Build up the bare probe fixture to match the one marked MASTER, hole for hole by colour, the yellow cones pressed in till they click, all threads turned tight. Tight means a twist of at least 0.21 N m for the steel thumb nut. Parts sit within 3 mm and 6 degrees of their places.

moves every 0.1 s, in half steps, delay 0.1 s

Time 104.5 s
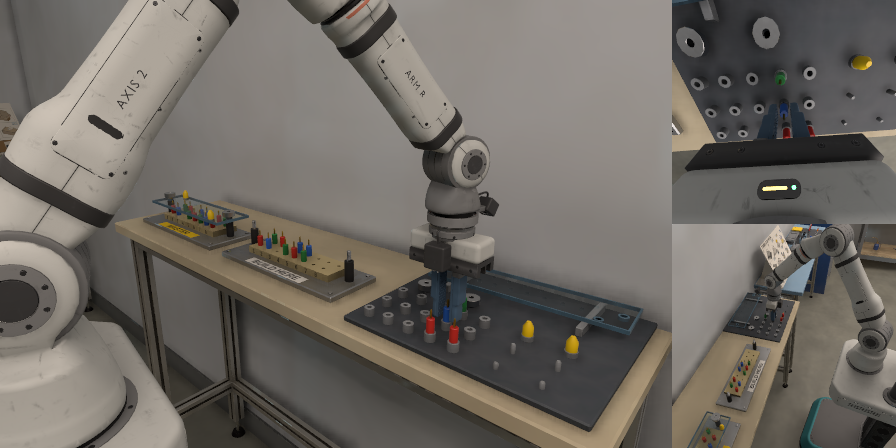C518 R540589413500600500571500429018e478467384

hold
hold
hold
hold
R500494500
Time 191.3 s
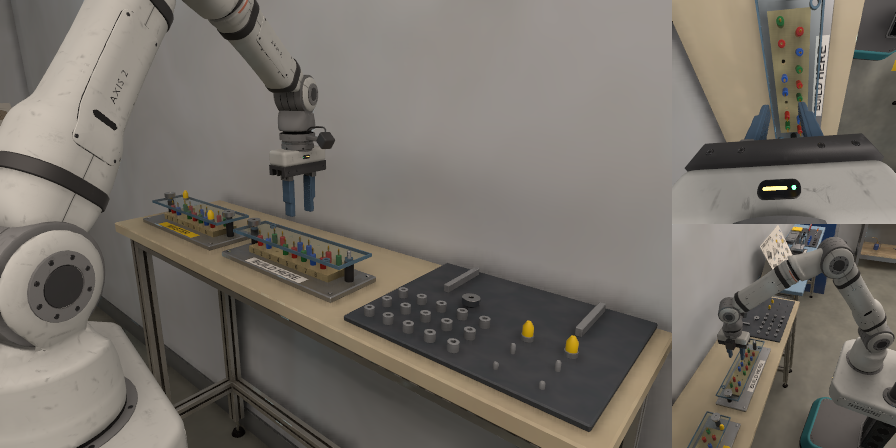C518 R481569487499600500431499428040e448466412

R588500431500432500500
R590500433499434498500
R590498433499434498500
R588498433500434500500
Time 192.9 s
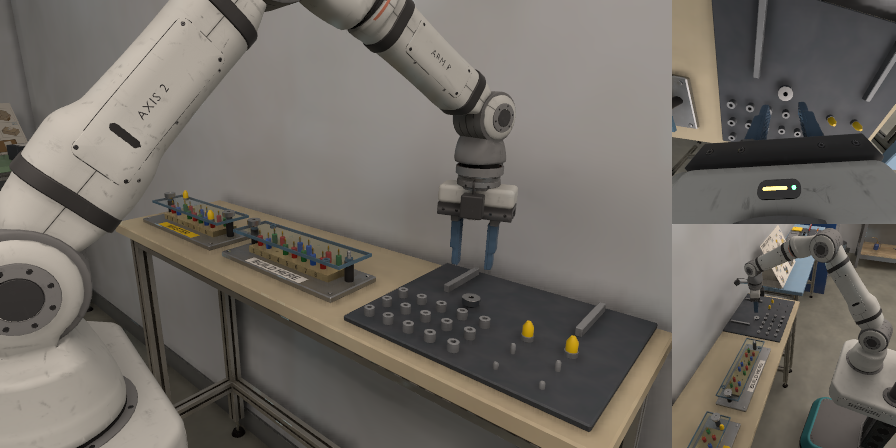C518 R554578431499600500589501455040e482472391

R498530501
R498514499
R500508500
R500504500
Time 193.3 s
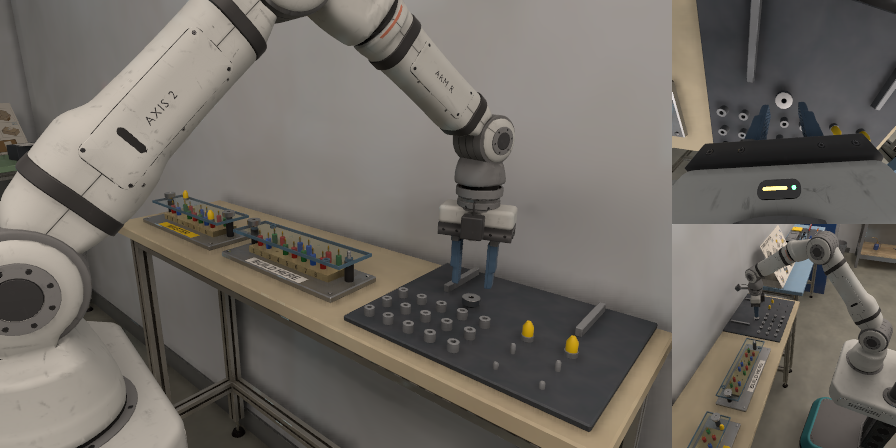C518 R554585431499600500589501454040e485475393

hold
hold
hold
R500500500
R500510500
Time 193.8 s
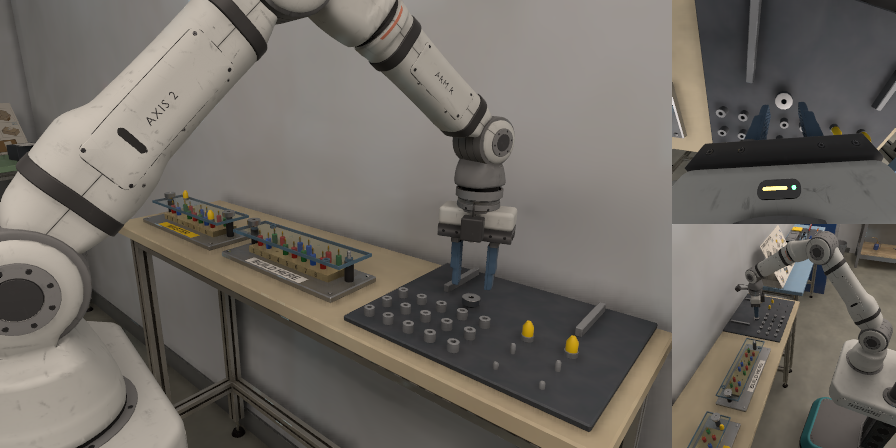C518 R554585431499600500589501454040e485476393

R499526502499500498500
R501536502
R502538501
R501530498
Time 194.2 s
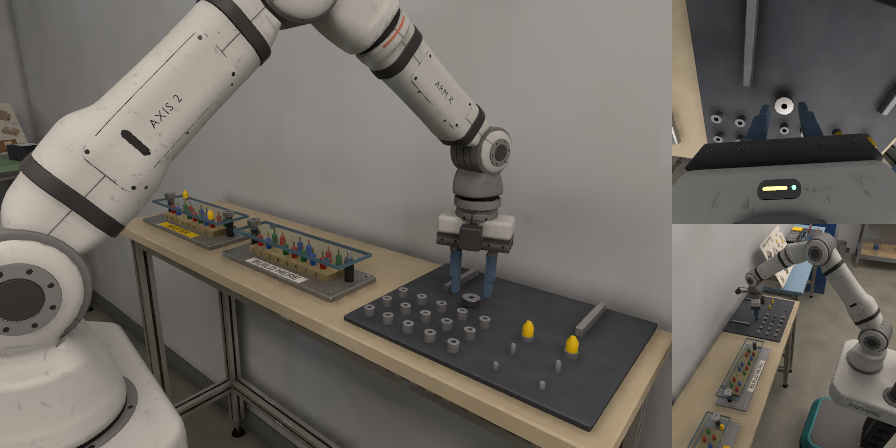C518 R554590431500600499589499454040e487477394

hold
hold
hold
R500500500
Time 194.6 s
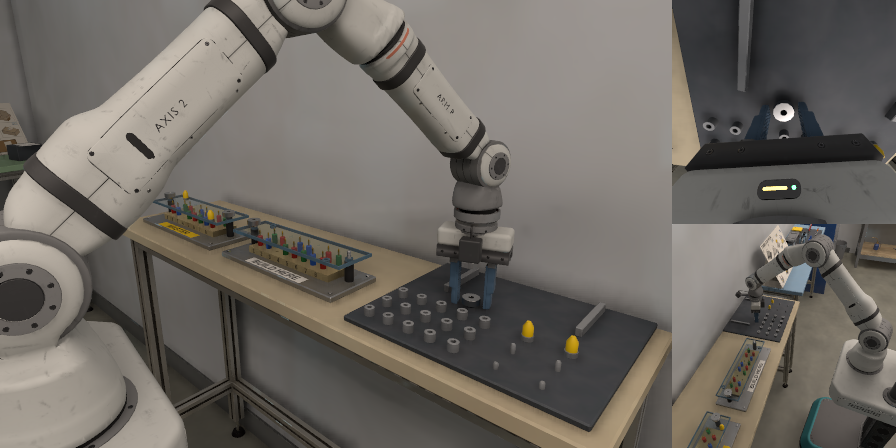C518 R554594431501600499589499454040e488479395

R500500500500500500460
hold
hold
hold
hold
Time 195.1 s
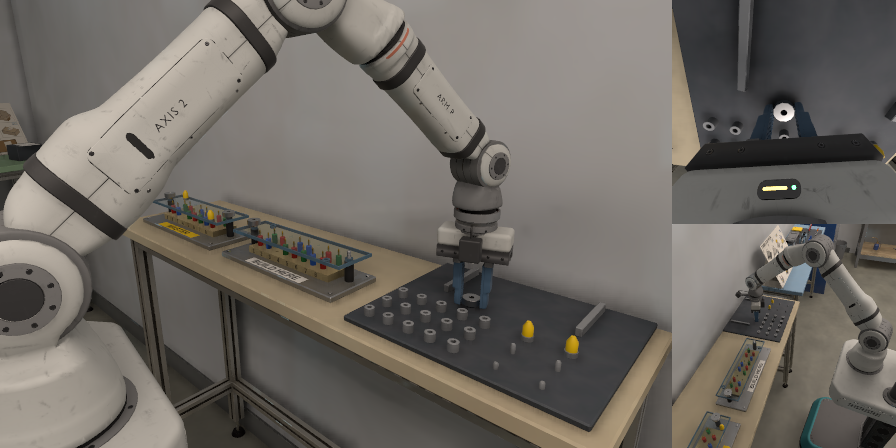C518 R554594431501600499589499454030e488479395

hold
R500496500
R500474500
R500448500
R496422501
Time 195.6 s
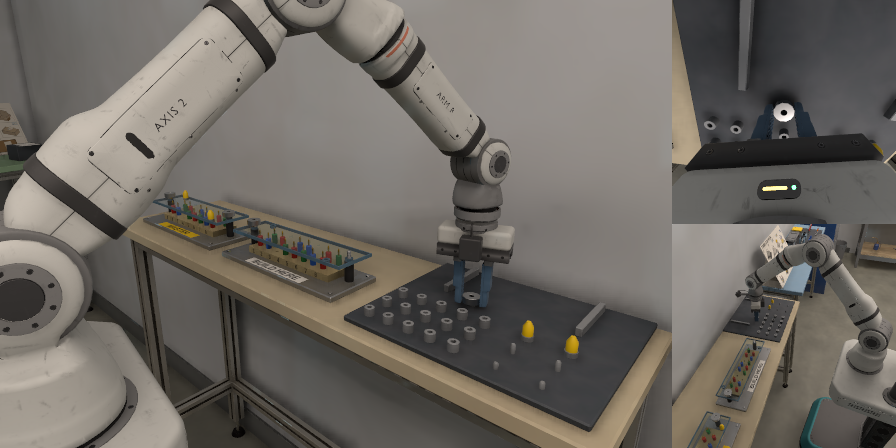C518 R554593431500600499589499454029e488478394

R493412504500496500500
R483430509500478500500
R471458514499456502500
R465474519499430502500
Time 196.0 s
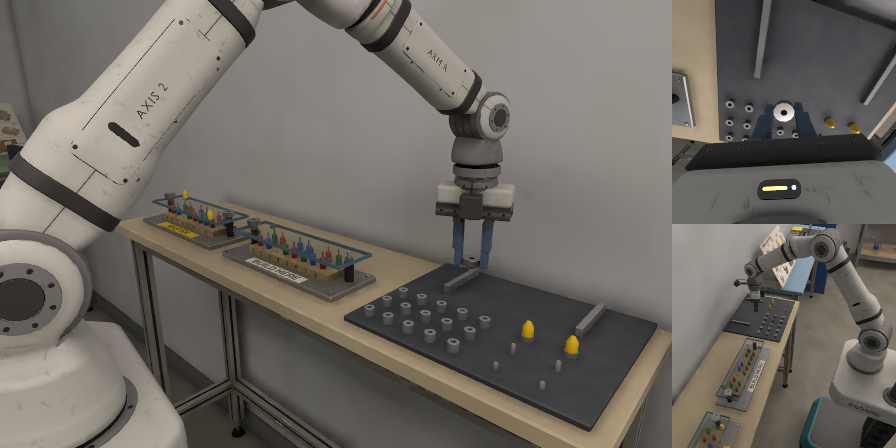C518 R553575432501600500592499461029e481471392

R464478520500410500500
R460484521500400500500
R456494522500398500500
R456500522500398500500
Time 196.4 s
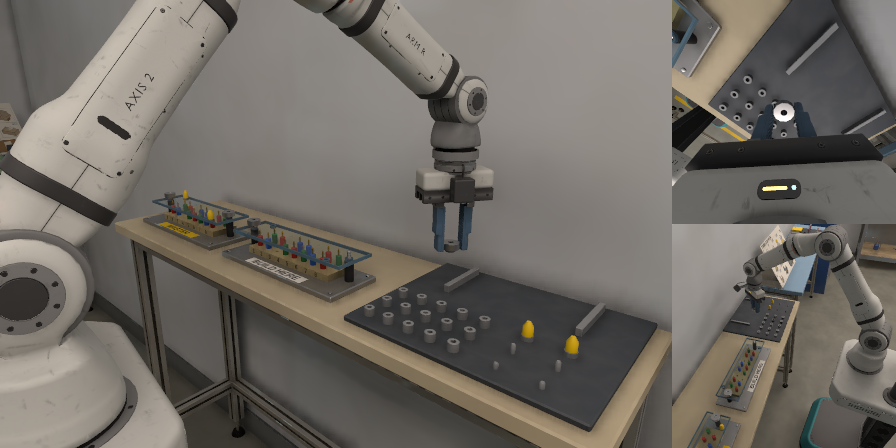C518 R545571436500600500598500522029e475467392

R456500522500398500500
R457498524500400500500
R455498524500400500500
R455500524500398500500
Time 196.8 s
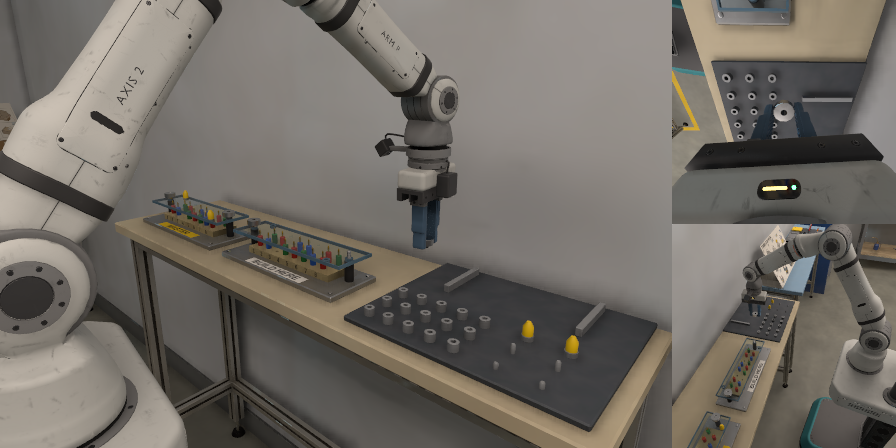C518 R535571441501600500556499583029e470465393

R456498522500398500500
R455498524500398500500
R455500524499402502500
R455500524499420502500
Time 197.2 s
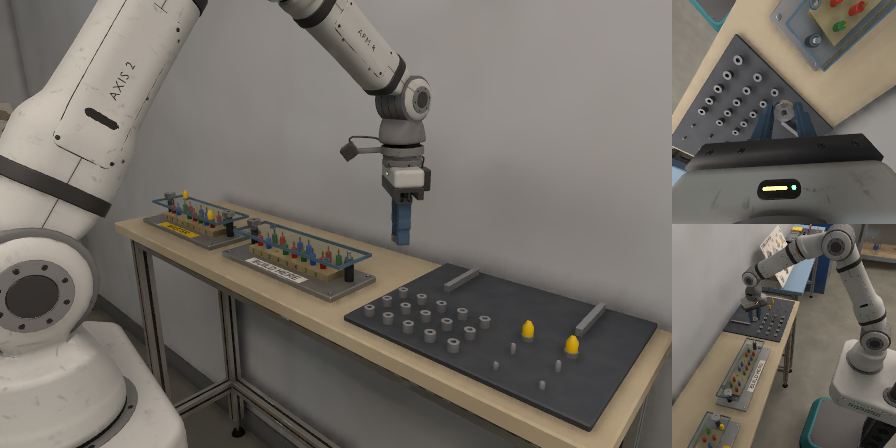C518 R525571447500600501482499598029e465463394

R453500523500442500500
R438498531500468500500
R425500540
R438514533
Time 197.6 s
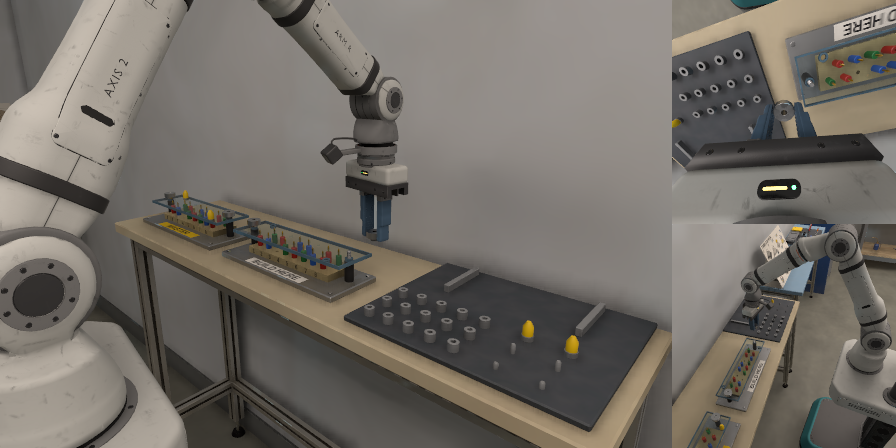C518 R514571452500600500441500581029e460461396

R463526520
R485522508
hold
hold
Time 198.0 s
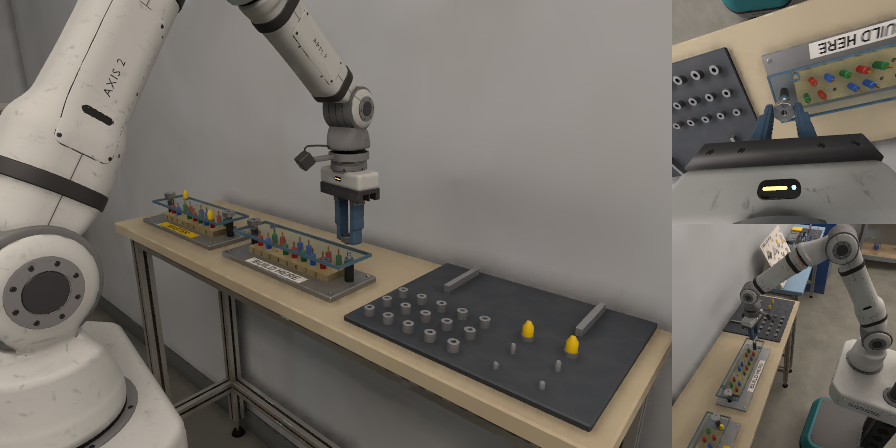C518 R505575457499600500441500581029e457461399

hold
hold
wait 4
R500506500
R499514502
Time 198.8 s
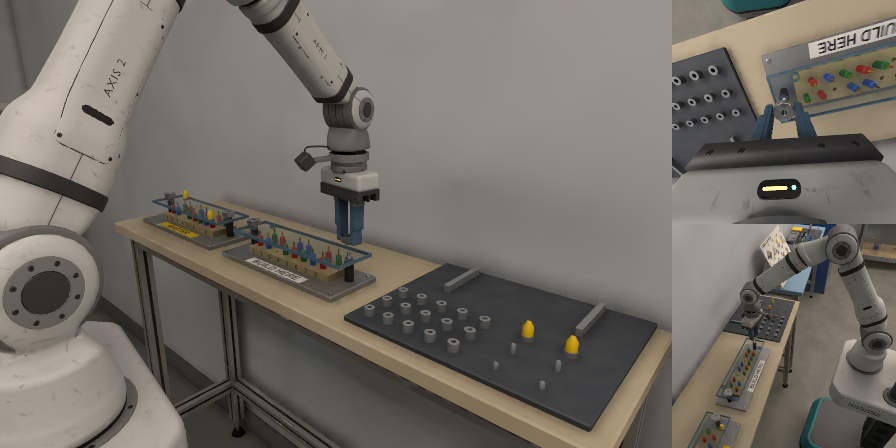C518 R505575457499600500441500581029e457461399

R499518502
R500516500
R500516500
R498516499501508498500
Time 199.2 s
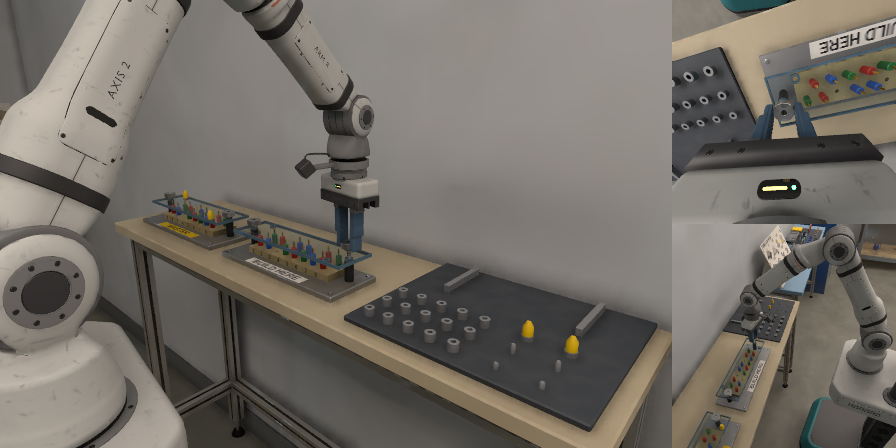C518 R505578458499600500441500581029e458462400

R498512499500548500500
R498504499500592500500
R498502499500614500500
R498502499499620502500
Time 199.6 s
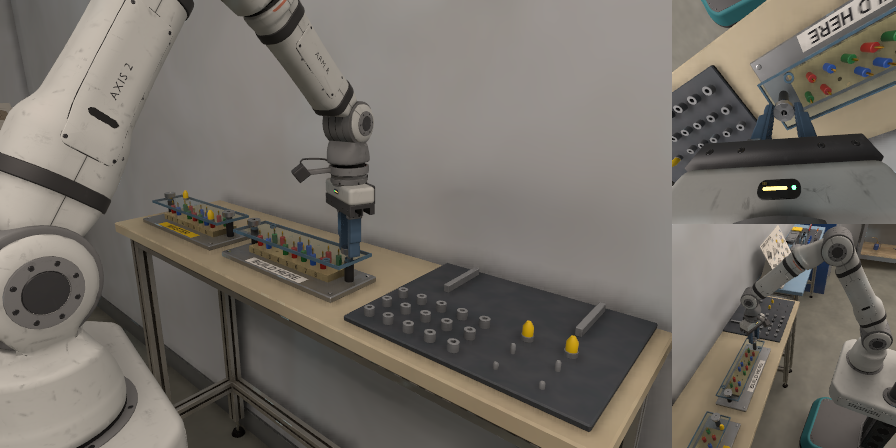C518 R505580458500600500472500596029e459463401

R498502499499620502500
R498502499502620501500
R498502499502620501500
R498502499500618500500
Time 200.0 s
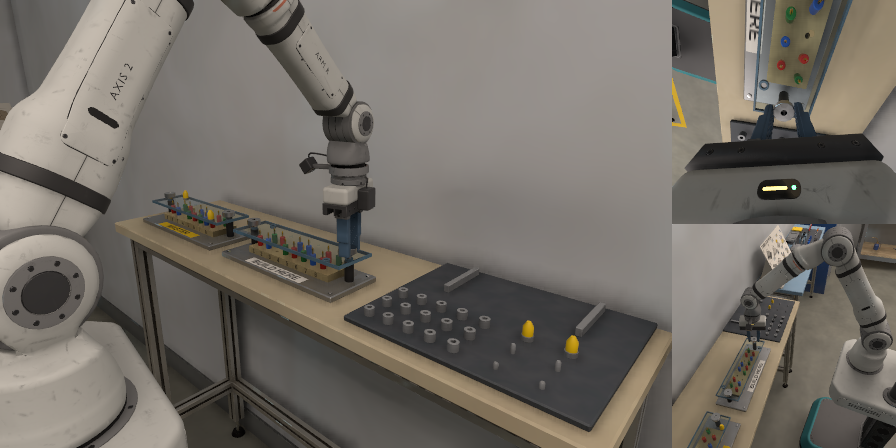C518 R505580457500600500557500582029e459463401

R498502499499618502500
R498502501501618502500
R498502501502620501500
R498502501500620500500
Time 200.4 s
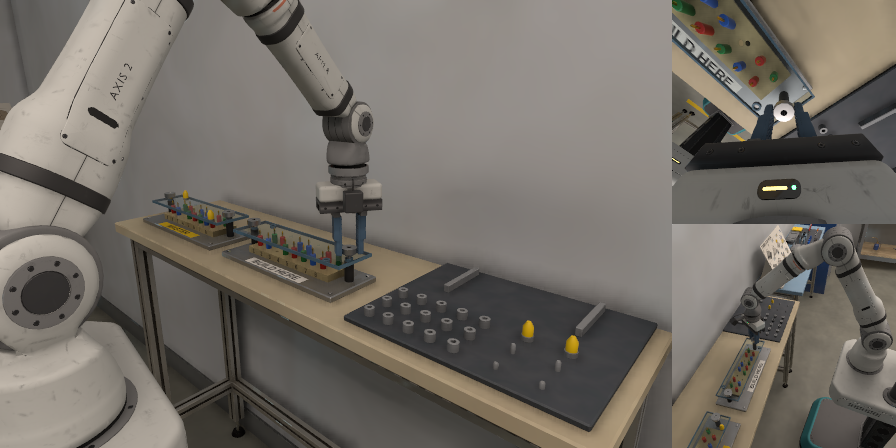C518 R505580457500600500600500508029e459463401

R498502501499618502500
R498502501502618501500
R498502501502620501500
R498502501501620502500
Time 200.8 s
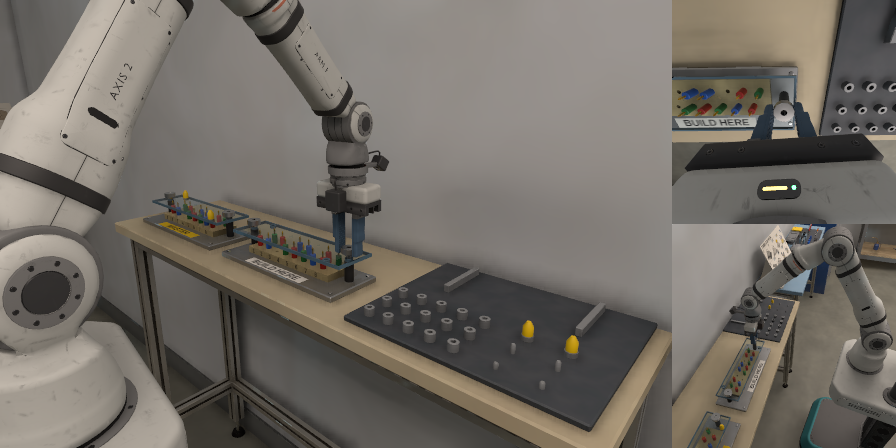C518 R505580457500600500576500435029e458463401

R499502502499618502500
R500502500499618502500
R500502500502618501500
R500502500502618501500
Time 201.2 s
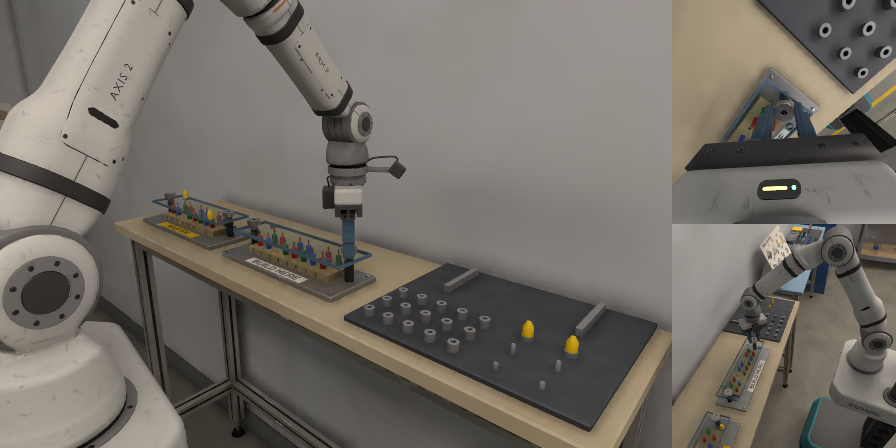C518 R505580458500600500498500400029e459463401

R500502500500620500500
R500502500500620500500
R500502500500618500500
R500502500500618500500
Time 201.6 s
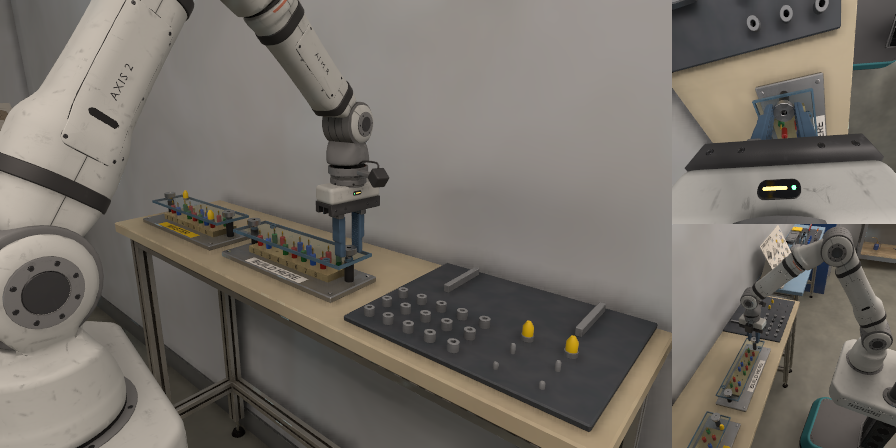C518 R505580458500600500415500448029e459463401

R500502500500618500500
R498502499500612500500
R498502499500570500500
R498502499500524500500
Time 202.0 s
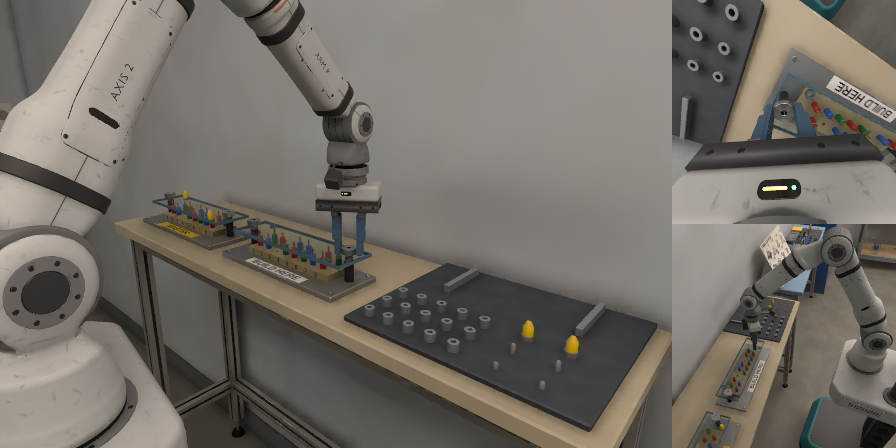C518 R505581458500600500405500531029e459463401

R498502499500504500500
hold
hold
R498502499500498500510
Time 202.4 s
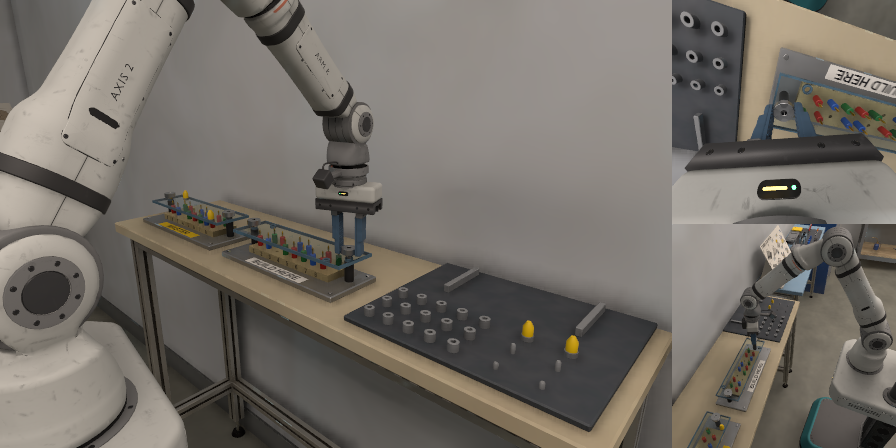C518 R505581458500600500409500542029e459463401

R498502499500498500508
hold
hold
R500500500500492500500
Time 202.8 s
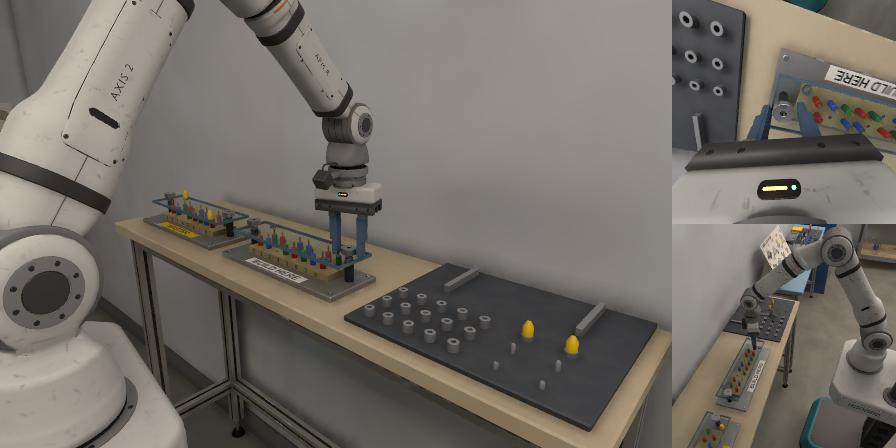C518 R505581458500600500409500542037e459463401

R500500500500452500500
R500498500500406500500
R500498500500386500500
R500500500500382500500
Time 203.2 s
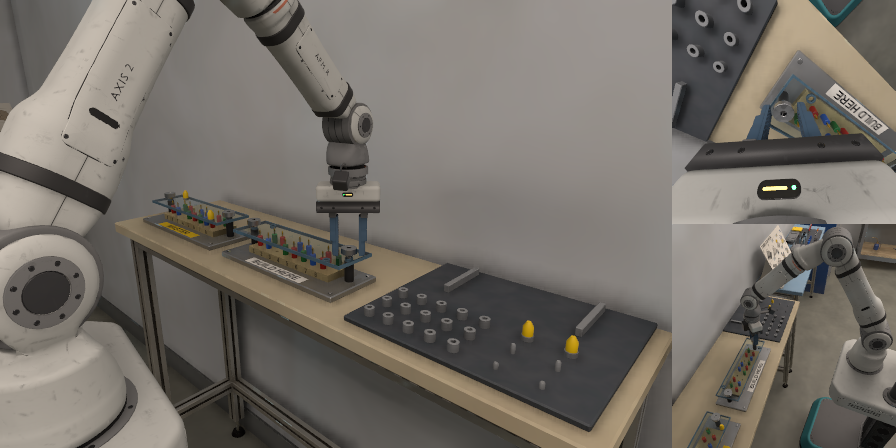C518 R505581458500600500400500496037e459463401

R500500500500382500500
R500500500500382500500
R501498498500382500500
R501500498500382500500
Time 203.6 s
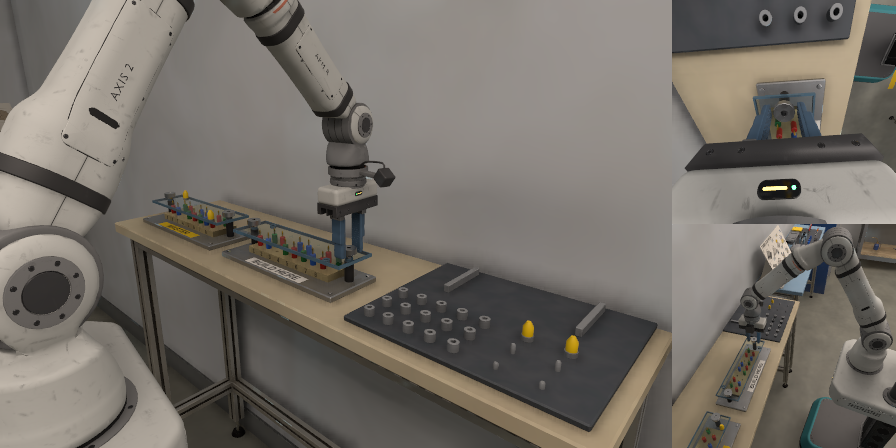C518 R505581458500600500440500420037e459463401

R500500500500382500500
R500500500500382500500
R500498500500380500500
R500498500500380500500
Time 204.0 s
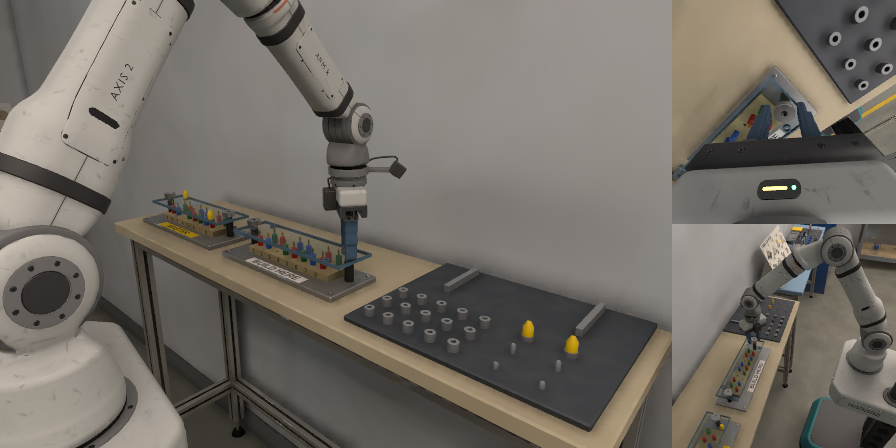C518 R505581458500600500523500403037e459463401

R500500500500382500500
R500500500498382499500
R500500500499382498500
R498500499500382500500
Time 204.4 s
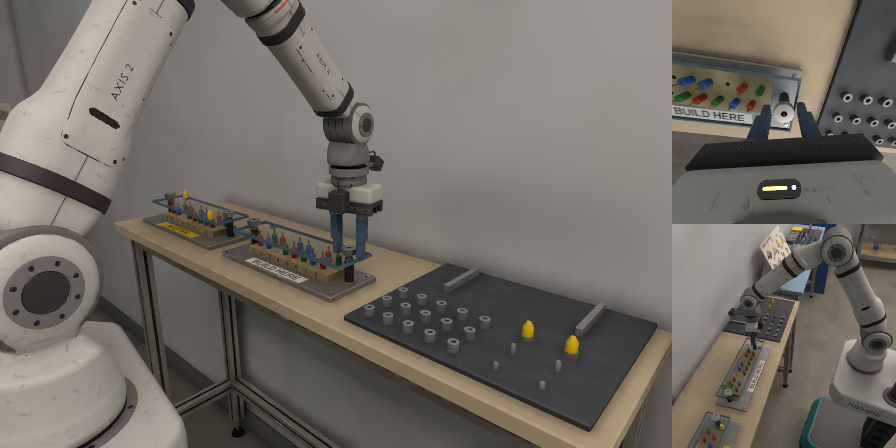C518 R505581458500600500590500457037e459463401

R498498499500382500500
R500498500500382500500
R500500500500382500500
R500500500500382500500
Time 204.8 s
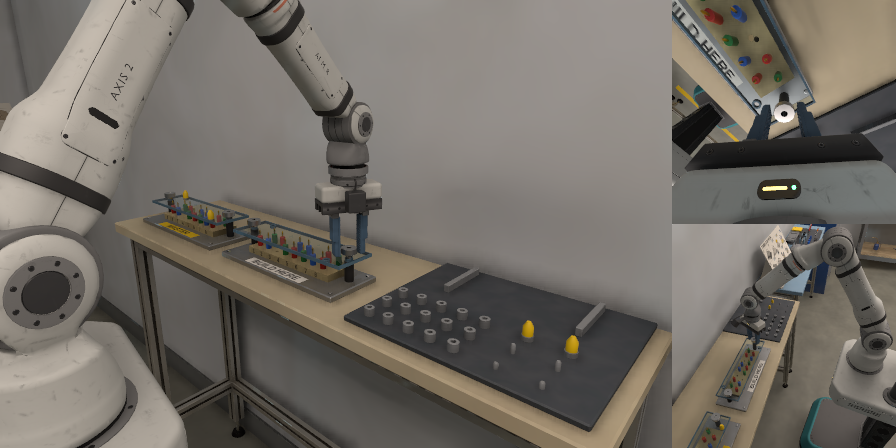C518 R505581458500600500590500543037e459463401

R500500500500382500500
R500498500501382498500
R500500500501382498500
R500500500500382500500
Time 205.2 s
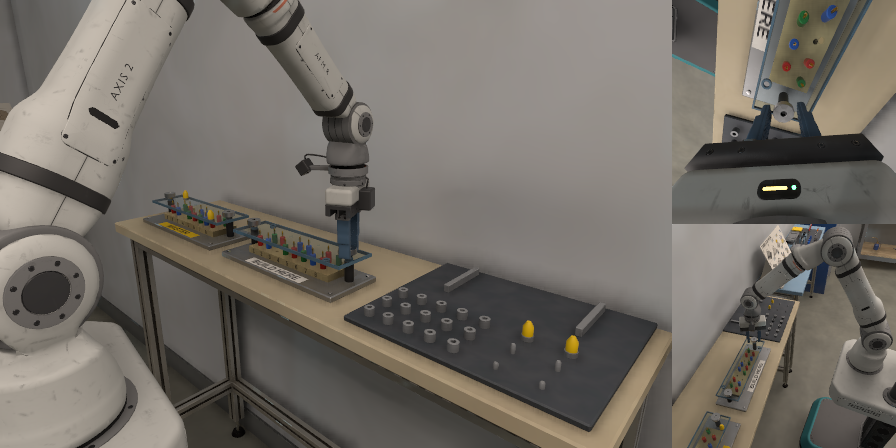C518 R505581458500600500524500597037e459463401

R500500500500382500500
R500498500500390500500
R499498498500430500500
R500500500500474500500
